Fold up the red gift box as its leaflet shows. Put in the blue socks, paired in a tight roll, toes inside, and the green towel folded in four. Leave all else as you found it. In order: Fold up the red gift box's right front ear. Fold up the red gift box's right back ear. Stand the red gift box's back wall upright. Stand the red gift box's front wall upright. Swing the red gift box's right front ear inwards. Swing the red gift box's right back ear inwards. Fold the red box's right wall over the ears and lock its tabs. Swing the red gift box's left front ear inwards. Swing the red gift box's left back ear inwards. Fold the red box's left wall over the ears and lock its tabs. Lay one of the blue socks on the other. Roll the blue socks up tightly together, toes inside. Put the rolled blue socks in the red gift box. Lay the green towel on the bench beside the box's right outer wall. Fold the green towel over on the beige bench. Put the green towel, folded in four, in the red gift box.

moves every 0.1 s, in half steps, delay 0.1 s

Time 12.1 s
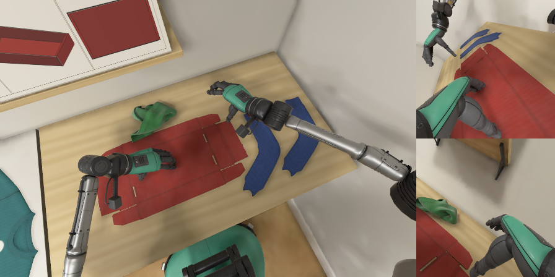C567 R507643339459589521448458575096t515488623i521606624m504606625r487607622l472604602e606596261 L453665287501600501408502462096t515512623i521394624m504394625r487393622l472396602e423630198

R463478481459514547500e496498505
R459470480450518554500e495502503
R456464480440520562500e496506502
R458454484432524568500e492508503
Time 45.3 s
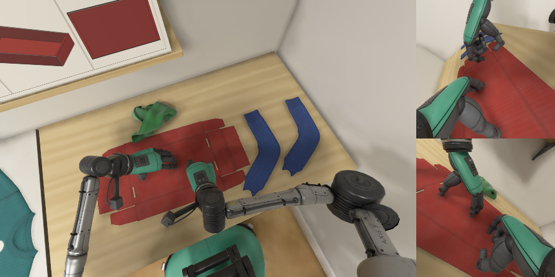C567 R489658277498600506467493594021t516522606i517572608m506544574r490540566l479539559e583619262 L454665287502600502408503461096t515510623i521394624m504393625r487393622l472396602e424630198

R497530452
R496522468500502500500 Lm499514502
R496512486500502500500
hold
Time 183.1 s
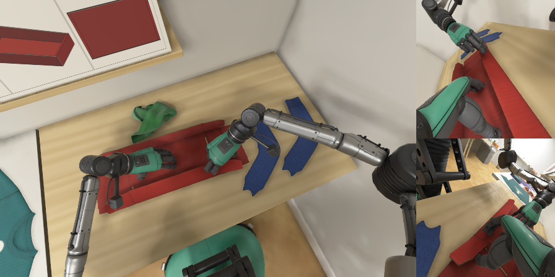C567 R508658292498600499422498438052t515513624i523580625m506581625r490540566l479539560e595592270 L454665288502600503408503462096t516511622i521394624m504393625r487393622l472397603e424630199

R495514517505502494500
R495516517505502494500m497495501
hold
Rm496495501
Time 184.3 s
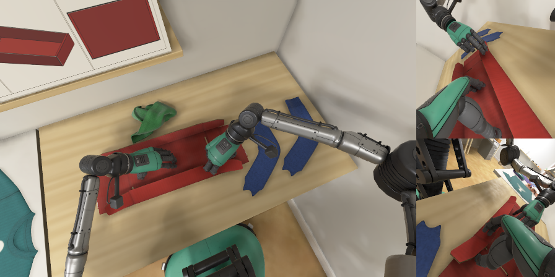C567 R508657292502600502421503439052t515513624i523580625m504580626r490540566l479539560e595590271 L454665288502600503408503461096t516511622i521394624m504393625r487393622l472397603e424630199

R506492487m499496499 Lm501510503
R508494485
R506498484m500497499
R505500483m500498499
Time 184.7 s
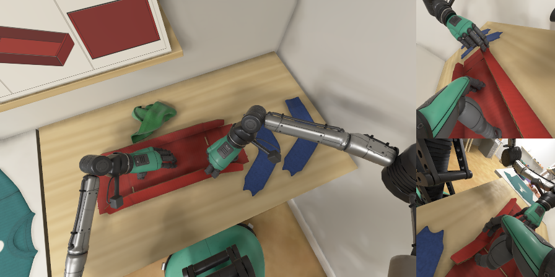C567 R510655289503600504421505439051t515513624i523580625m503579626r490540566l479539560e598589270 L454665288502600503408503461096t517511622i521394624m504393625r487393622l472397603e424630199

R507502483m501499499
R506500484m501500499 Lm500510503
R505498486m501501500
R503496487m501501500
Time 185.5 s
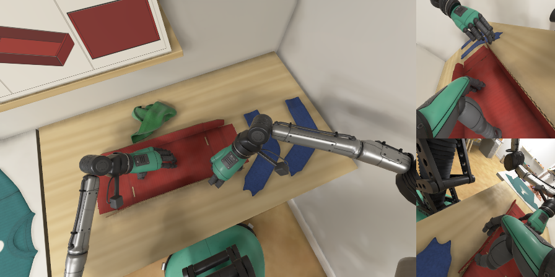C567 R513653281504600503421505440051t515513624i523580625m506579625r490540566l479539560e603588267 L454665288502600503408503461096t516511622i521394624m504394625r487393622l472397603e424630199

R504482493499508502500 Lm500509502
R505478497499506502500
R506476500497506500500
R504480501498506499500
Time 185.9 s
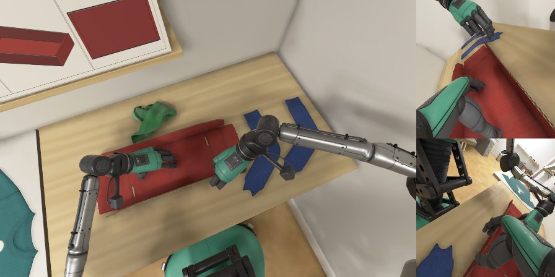C567 R514649279503600503417504444052t515513624i523580625m506580625r490540566l479539560e606586264 L454665288502600503408503461096t516511622i521394624m504394625r487393622l472397603e424630199

R500486503
R499492504500502500500
hold
hold
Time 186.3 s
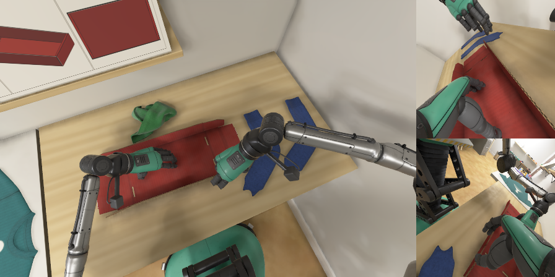C567 R515645279503600502416504446052t515513624i523580625m506580625r490540566l479539560e607585264 L454665288502600503408503461096t516511622i521394624m504394625r487393622l472397603e424630199

hold
hold
Lm501508503
hold
hold
Lt501497500
hold
hold
hold
Lm500509503
hold
hold
hold
hold
Lt500497501
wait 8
Lm500508502
hold
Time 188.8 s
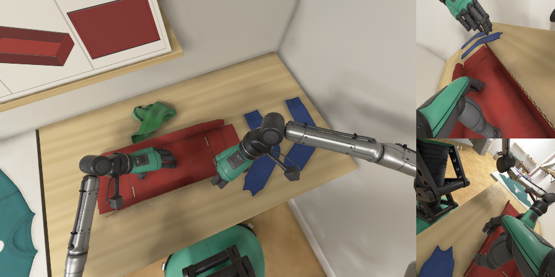C567 R515645279503600502416504446052t515513624i523580625m506580625r490540566l479539560e608585263 L454665288502600503408503461096t516511622i521394624m504394625r487393622l472397603e424630199

hold
hold
hold
hold
Lm501508502
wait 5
Lm501508503
hold
hold
Rt508504501i501506500m500502501
Rt535522497i502525497m500516503r500498508l500500502
Rt552545482i502545487m499541498r497516541l498502520 Lt500497500
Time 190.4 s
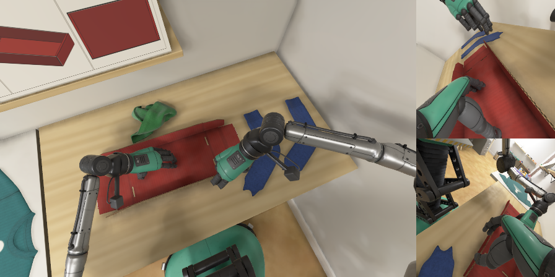C567 R515645279503600502416504446052t520515625i524584625m506582626r490540566l479539560e608585263 L454665288502600503408503461096t516511622i521394624m504393625r487393622l472397603e424630199

Rt544563465i502551476m498557485r493563552l490529542
Rt509568455i501535477m498547481r493596526l483573530 Lm500509503
Rt486550464i501517486m499526484r496583494l483577506 Lt499497501
Rt491522482i500507492m500511491r499542482l488550486
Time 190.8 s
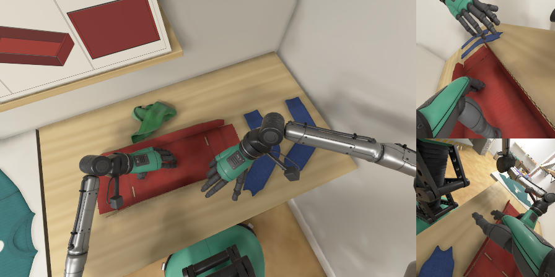C567 R515645279503600502416504446037t570588585i526638602m505642612r483615617l466588605e608585263 L454665288502600503408503461096t516511622i521394624m504393625r487393622l472397603e424630199

Rt494505497i501501499m500501499r500511492
Rt496495508i501492508m500472515r501487509l499499500
Rt489488515i502479518m500415509r504439516l504469514
Rt481482516i502474519m501398467r506404484l514429501
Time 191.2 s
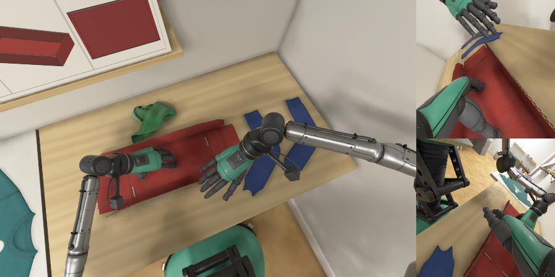C567 R515645279503600502416504446020t558598580i528637604m505629619r484629611l460616592e608585263 L454665288502600503408503461096t516511622i521394624m504394625r487393622l472397603e424630199

Rt478485510m501430440r506421444l517426467
Rt483491504i500489505r503463441l509454453 Lm501508503
Rt492496501i500493503r501496468
Rt498497501m500500495l503501487
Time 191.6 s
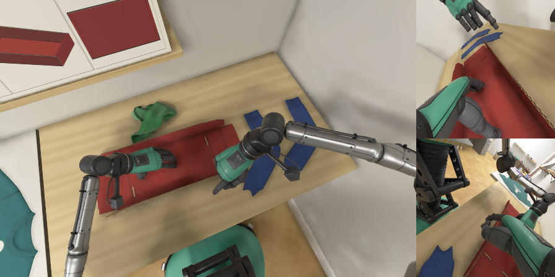C567 R515645279503600502416504446000t534581594i529613620m506540567r490537563l477536562e608585263 L454665288502600503408503461096t516511622i521394624m504394625r487393622l472397603e424630199

Rt500497501r500501498l501501495
Rl501500498
Rl500500499
hold
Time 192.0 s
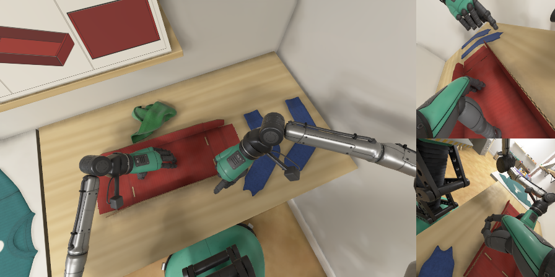C567 R515645279503600502416504446000t533579595i529610621m506540564r490538559l478537555e608585263 L454665288502600503408503461096t516511622i521394624m504394626r487393622l472397603e424630199

hold
hold
Lm500508502
hold
hold
hold
hold
Lm501508502
hold
hold
hold
hold
Lm501508503
hold
Lt499497500
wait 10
Lt498497501
hold
hold
hold
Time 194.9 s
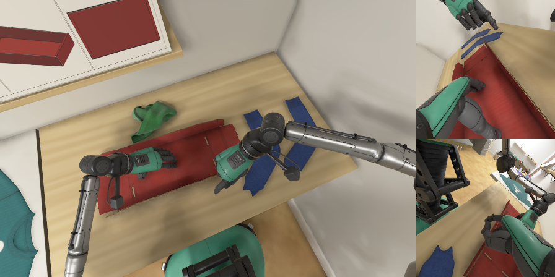C567 R515645279503600502416504446000t533578595i529610621m506540564r490538559l478537555e608585263 L454665288502600503408503461096t516511622i521394624m504394625r487393622l472397603e424630199

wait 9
R509502511500502497500
R521502521501504496500
R533502529502506494500
R539504531502508494500 Lm500508503
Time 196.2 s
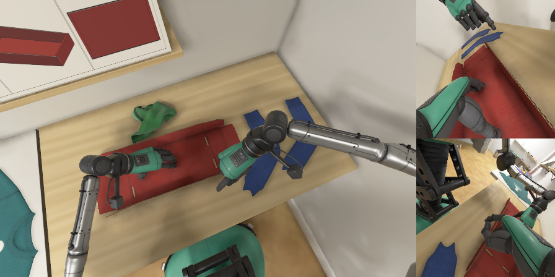C567 R518645281505600503415506448000t533578595i529610621m506540564r490538559l478537555e608584263 L454665288502600503408503461096t516511622i521394624m504394625r487393622l472397603e424630199

R540506533504508493500
R538506533504508493500
R533506529504508490500
R530508524504508490500
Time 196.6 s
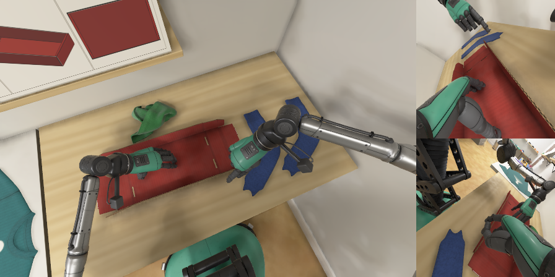C567 R526646287510599505412511453000t533578595i529610621m506540564r490538559l478537555e612583260 L454665288502600503408503461096t515511622i521394624m504394625r487393622l472397603e424630199

R525510520505510491500
R525512517505510491500e509488492
R521522513505510488500
R515532510503510487500
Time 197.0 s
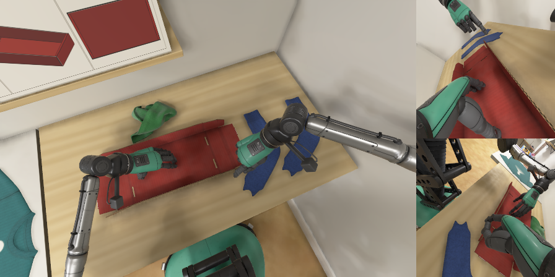C567 R532648290516598508410518460000t533578595i529610621m506540564r490538559l478537555e614582258 L454665288502600503408503461096t515511622i521394624m504394625r487393622l472397603e424630199

R509536508502510489500 Lm501507502
R506530508504508493500
R501520514
R499510523 Lt498497500
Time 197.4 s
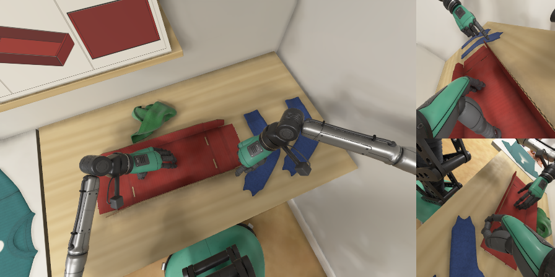C567 R534654292523597509409525466000t533578595i529610621m506540564r490538559l478537555e613582259 L454665288502600503408503461096t515511622i521394624m504394625r487393622l472397603e424630199

R495502530500500497500
R492498533
R487496533
R484496534
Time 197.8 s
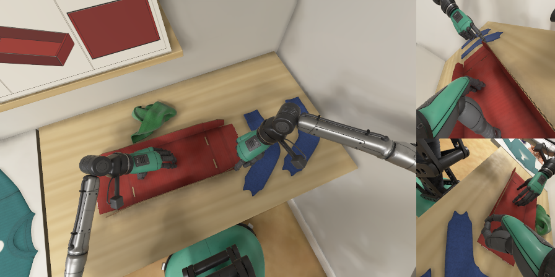C567 R533654297525596509410526466000t533578595i529610621m506540564r490538559l478537555e611583261 L454665288502600503408503461096t515511622i521394624m504393625r487393622l472397603e424630199

R479498533
R478498528
R484498518 Lm501508503
R492500509
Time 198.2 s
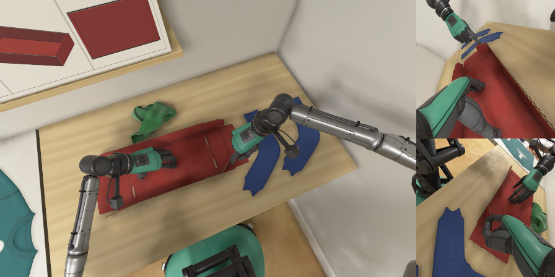C567 R530653302525596509410526466000t533578595i529610621m506540564r490538559l478537555e606584265 L454665288502600503408503461096t515511622i521394624m504393625r487393622l472397603e424630199

Ri499501500
hold
hold
hold
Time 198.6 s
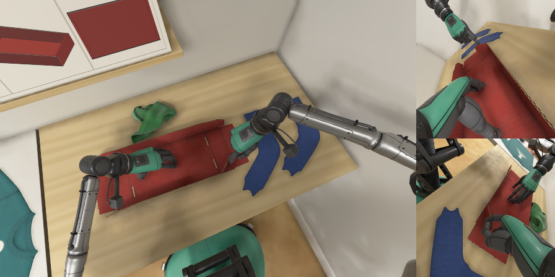C567 R529653303525596510410526466000t533578595i529610621m506540564r490538559l478537555e606584265 L454665288502600503408503461096t515511622i521394624m504394625r487393622l472397603e424630199

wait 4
Lt497497501
hold
hold
Lm501508502
hold
Ri500499499
hold
hold
Lm501507502
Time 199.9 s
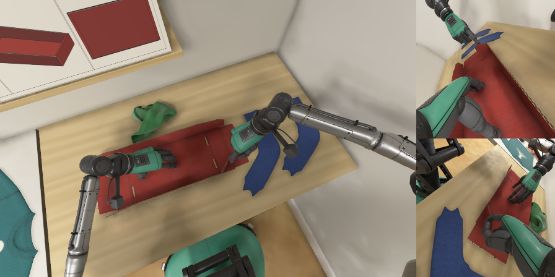C567 R529653303525596510410526466000t533578595i529609621m506540564r490538559l478537555e606584265 L454665288502600503408503461096t515511622i521394624m504394625r487393622l472397603e424630199

Ri500501500
Ri500502500
Ri500501500 Lm501507503
Ri500500501
Ri500499501
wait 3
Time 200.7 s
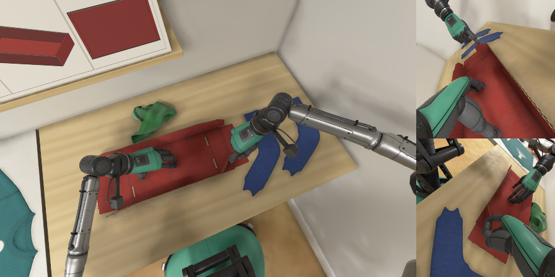C567 R529653303525596510410526466000t533578595i529610622m506540564r490538559l478537555e606584265 L454665288502600503408503461096t515511622i521394624m504394625r487393622l472397603e424630199

hold
R488502511
R477500517i499500500
R467498519
R466498515
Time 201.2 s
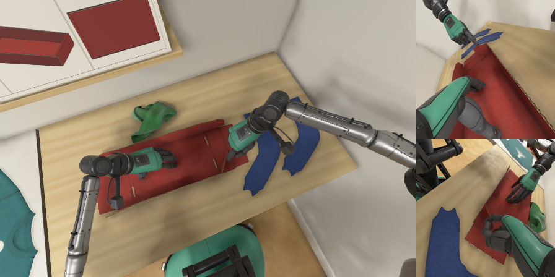C567 R527653304525596509410526466000t533578595i529609622m506540564r490538559l478537555e604585266 L454665288502600503408503461096t515511622i521394624m504394625r487393622l472397603e424630199

R464500511
R464500505
R465500501i500501499
R464502498
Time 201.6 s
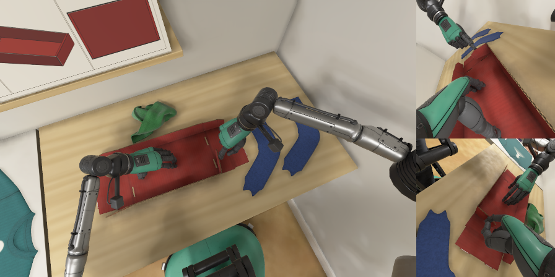C567 R520652305525596509410526466000t533578595i528609622m506540564r490538559l478537555e599586270 L454665288502600503408503461096t515511622i521394624m504394625r487393622l472397603e424630199

R466502494
R467504489e485496508
R471504485
R473504482
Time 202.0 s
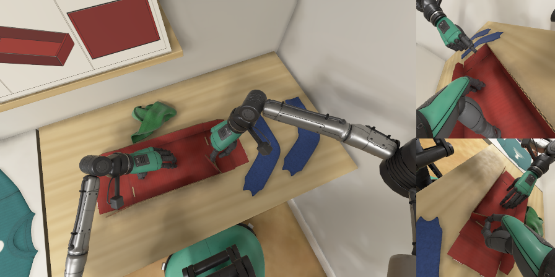C567 R513652303525596509410526466000t533578595i529609621m506540564r490538559l478537555e595586272 L454665288502600503408503461096t515511622i521394624m504394625r487393622l472397603e424630199

R476504479 Lm501507502
R479504476
R482506471
R485506471i500500501
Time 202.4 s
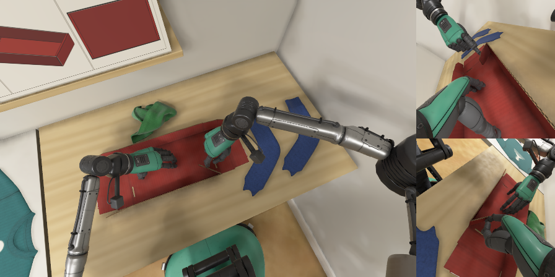C567 R509652298525596509410526466000t533578595i528609621m506540564r490538559l478537555e593586273 L454665288502600503408503461096t515511622i521394624m504394625r487393622l472397603e424630199

R492506479
R495504490i500501500 Lt498497500
R498504499499500502500i501502499
hold
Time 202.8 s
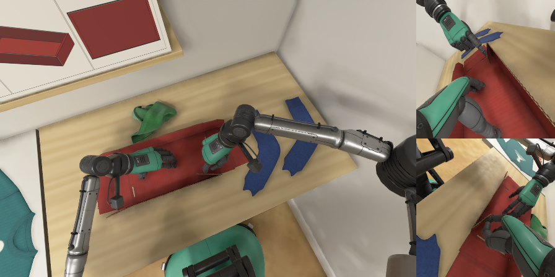C567 R508653293525596509410526466000t533578595i528609622m506540564r490538559l478537555e593587272 L454665288502600503408503461096t515511622i521394624m504394625r487393622l472397603e424630199

Lm501507503
hold
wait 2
Ri501500500
hold
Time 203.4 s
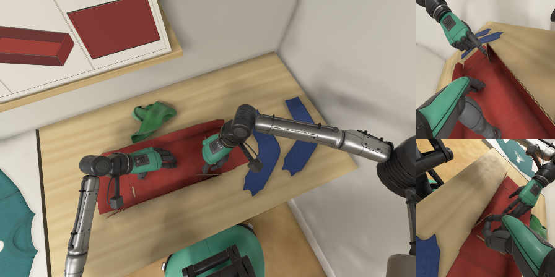C567 R508653293524597509410526466000t533578595i529610621m506540564r490538559l478537555e594587272 L454665288502600503408503461096t515511622i521394624m504393625r487393622l472397603e424630199

R499496510
R504490520
R509480532
R513474540
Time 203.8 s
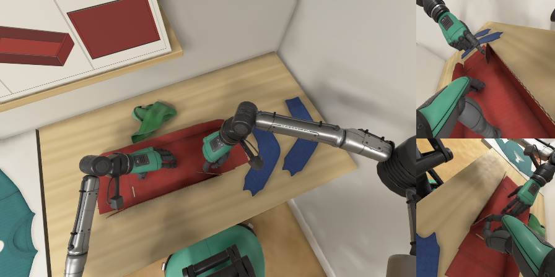C567 R509652295524597509410526466000t533578595i529610621m506540564r490538559l478537555e594586272 L454665288502600503408503461096t515511622i521394624m504393625r487393622l472397603e424630199

R516466543i499500500
R520462541
R521470543500502500500 Lt497497501
R517484544498504499500
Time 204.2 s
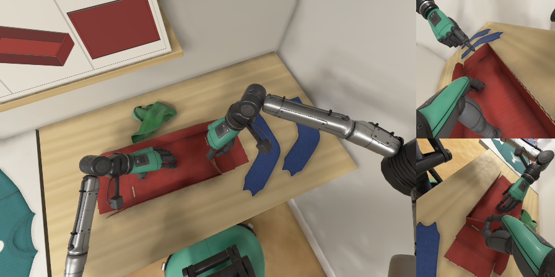C567 R512644303524597509410526466000t533578595i529610621m506540564r490538559l478537555e594584272 L454665288502600503408503461096t515511622i521394624m504393625r487393622l472397603e424630199

R513496549498508499500
R511502552500512500500e488494508
R509504556501514498500
R507504559501516498500
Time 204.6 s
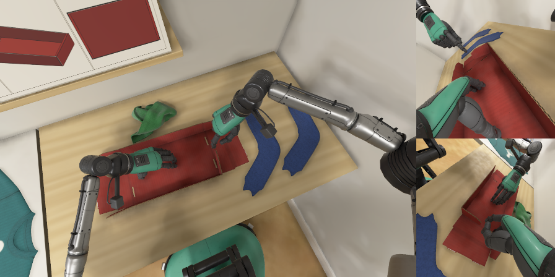C567 R515643313524597508407525472000t533578595i528610621m506540564r490538559l478537555e593583273 L454665288502600503408503461096t515511622i521394624m504394625r487393622l472397603e424630199

R505506561500514500500
R504508562500514500500
R501510562500514500500
R500510561500516500500
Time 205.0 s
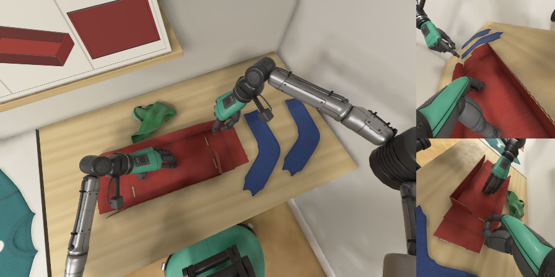C567 R517644324525597505405526481000t533578595i528610621m506540564r490538559l478537555e589584275 L454665288502600503408503461096t515511623i521394624m504394625r487393622l472397603e424630199

R498510560500514500500
R498510557501514498500
R495516557
R494522559 Lm501506502
